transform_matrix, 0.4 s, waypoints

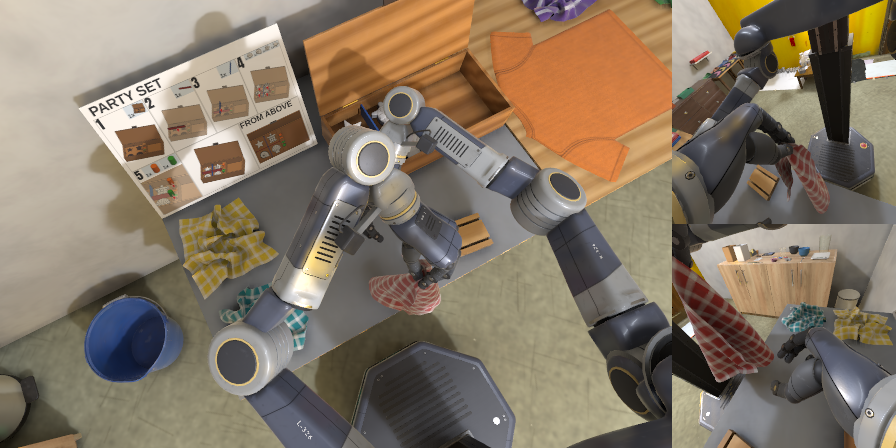R 490 -31 147, -67 -3 -74, -4 100 0, 37, tips 15 21 124, 24 73 125, 6 73 125, -10 40 66, -21 39 59. L 359 2 302, -27 12 -96, 77 62 -14, 0, tips 14 -41 125, 24 -50 126, 7 -50 127, -10 -43 56, -22 -42 51. Base. Camera 303 173 946, 29 -14 -95, -47 -88 -1
right matrix: -0.742 -0.042 -0.669 0.490 -0.030 0.999 -0.030 -0.031 0.669 -0.002 -0.743 0.147; gripper: 0.037; thumb: 0.015 0.021 0.124; index: 0.024 0.073 0.125; middle: 0.006 0.073 0.125; ring: -0.010 0.040 0.066; little: -0.021 0.039 0.059
left matrix: -0.574 0.773 -0.271 0.359 0.776 0.619 0.121 0.002 0.261 -0.141 -0.955 0.302; gripper: 0.000; thumb: 0.014 -0.041 0.125; index: 0.024 -0.050 0.126; middle: 0.007 -0.050 0.127; ring: -0.010 -0.043 0.056; little: -0.022 -0.042 0.051
base: 0.000 0.000 0.000

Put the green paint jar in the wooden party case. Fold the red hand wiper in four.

right matrix: -0.745 -0.094 -0.660 0.429 -0.022 0.993 -0.116 -0.039 0.667 -0.072 -0.742 0.136; gripper: 0.035; thumb: 0.015 0.023 0.124; index: 0.024 0.071 0.125; middle: 0.006 0.071 0.125
left thumb: 0.017 -0.059 0.119; index: 0.021 -0.041 0.123; middle: 0.005 -0.041 0.122; little: -0.021 -0.042 0.051
